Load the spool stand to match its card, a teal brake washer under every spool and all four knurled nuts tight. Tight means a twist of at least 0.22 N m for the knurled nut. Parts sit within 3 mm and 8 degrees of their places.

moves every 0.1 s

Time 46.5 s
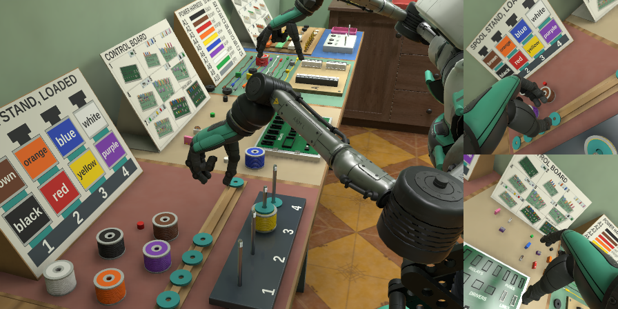C529 R533604591500600500404500529096t515488623i523606624m506606625r490540567l479539560e632586609 L493623457498600498595502467026t515477624i524436625m506435625r490460566l479461560e559591377

L539487531500499499500t500495500i500504500m500505500e491492509
L540491532500498499500t500495500i500504500m500505500
L541495531t500495500i500504500m500505500
L540498531500499499500t500495500i500504500m500505500
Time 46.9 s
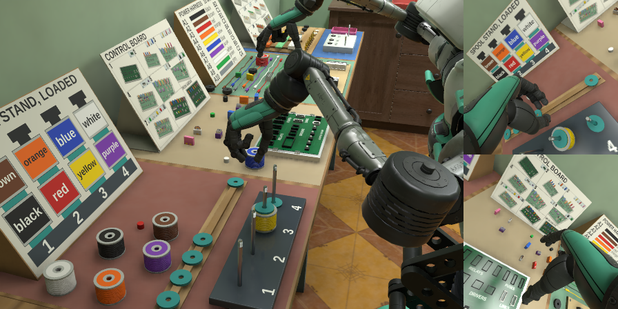C529 R533604591500600500404500529096t515488623i523606624m506606625r490540567l479539560e632586609 L510619470498600498595502470014t515471624i524441625m507442625r490460566l479461560e555588381

L536498528500499500500t500495500i500504500m500505500
L530499523t500495500i500505500m500505500
L517499513t500495500i500505500m500505500
L506499505500500499500t499495500i500505500
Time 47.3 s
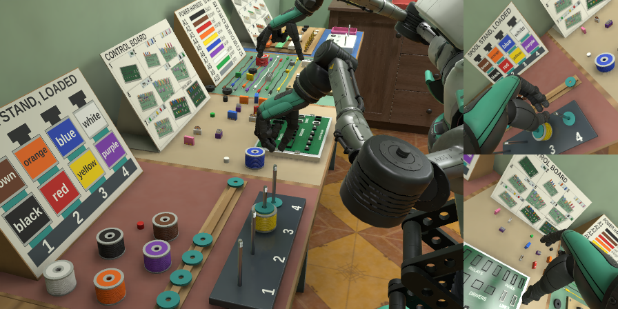C529 R533604591500600500404500529096t515488623i523606624m506606625r490540567l479539560e632586609 L522618480497600498596502471002t516465624i524447625m507448625r490460566l479461560e550586388

Lt499495500i500503500
Lt500495500
L498500498t500501500i500495500m500495500
L489502491t500507500i500489500m500489501
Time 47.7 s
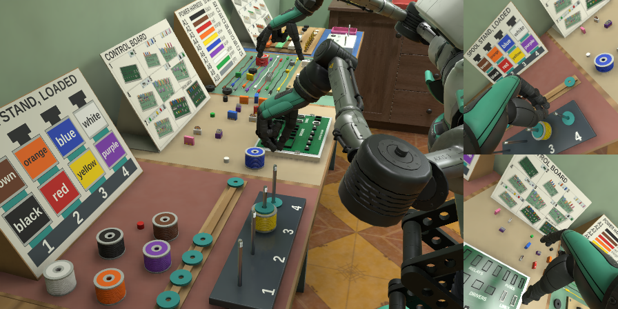C529 R533604591500600500404500529096t515488623i523606624m506606625r490540567l479539560e632586609 L522618480498600499596501471000t515460625i524449626m507448625r490460566l479461560e550586388

L478504483500502500500t500513500i501485501m500485500
L468505474500503500500t500516500i500486500m500485500e516506480
L461506468500503500500t500518500i500482500m500483500e518504480
L457507465500503500500t500518500i499482500m500482500
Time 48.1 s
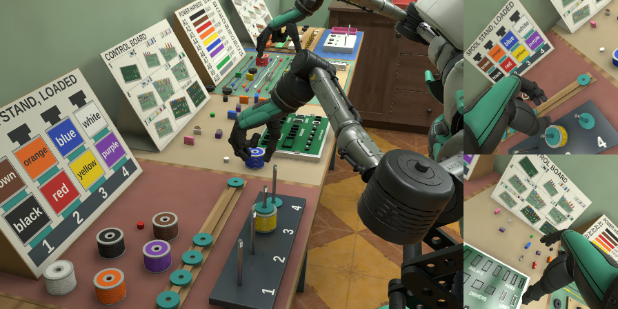C529 R533604591500600500404500529096t515488623i523606624m506606625r490540567l479539560e632586609 L509621470499600498595501467033t515478625i524430626m507429626r490460566l479461560e556588381

L456507465500504501500t500518500i500481500m500482500
L457511465500504501500t500513499i500487499m500487499
L458514465500503501500
L458517466500503500500t500503500
